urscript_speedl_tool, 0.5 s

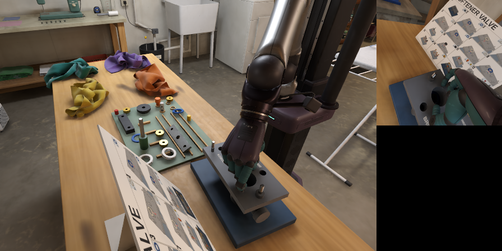R 140 402 341, 10 99 -5, -53 1 -85, 30, tips 16 16 107, 17 77 107, 6 45 64, -10 42 57, -22 42 52. Base. Camera 492, 1 59 80, 100 -1 0

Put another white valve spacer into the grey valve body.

speedl(in_tool([-0.164, -0.076, -0.059, -0.02, -0.22, -0.33]), a=5)
rq_move(176)
set_thumb([0.000, 0.003, 0.001])
set_index([-0.002, 0.001, 0.000])
set_middle([0.000, -0.001, 0.017])
set_ring([0.000, -0.002, 0.007])
set_little([-0.001, -0.003, 0.009])
set_base([0.000, 0.000, 0.000])
